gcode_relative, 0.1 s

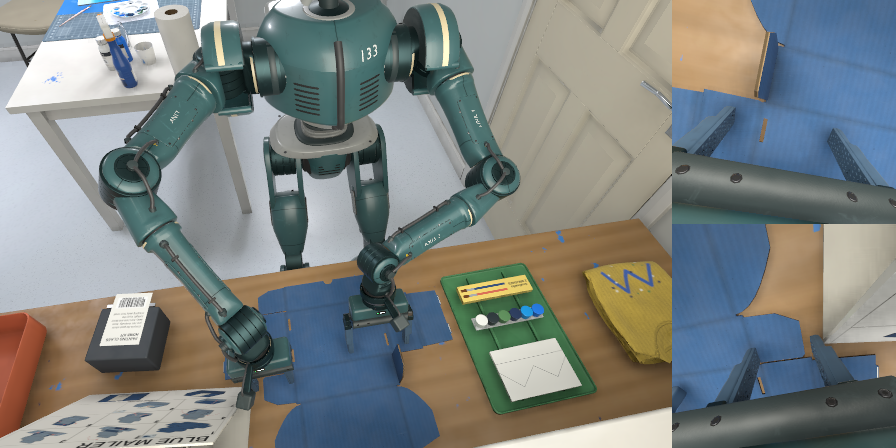R 561 -214 761, 11 10 -99, 1 -100 -10, 60. L 521 13 757, 34 0 -94, -2 -100 0, 109. Base. Camera 824 -136 1576, -61 11 -79, 19 98 0

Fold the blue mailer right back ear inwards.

T1 G91 G1 X-0.1 Y0.3 Z-1.0
T2 G91 G1 X0.0 Y0.0 Z0.0 A0.0 B0.0 C0.0 S110.0
